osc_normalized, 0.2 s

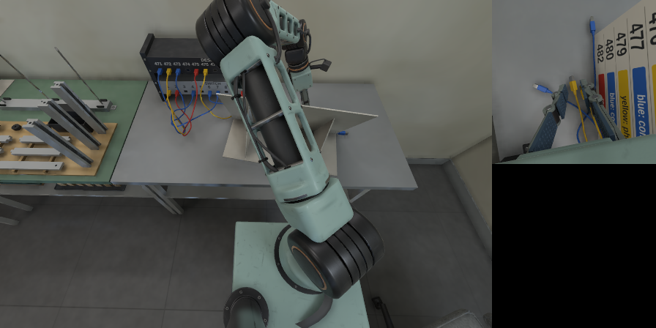R 569 -85 829, -4 -37 -93, -100 -5 7, 29. Base. Camera -15 137 1405, 49 1 -87, 3 -100 0

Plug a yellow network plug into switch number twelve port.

[-0.013, -0.008, -0.024, -0.009, 0.173, 0.024, 0.55, 0.000, 0.000, 0.000]
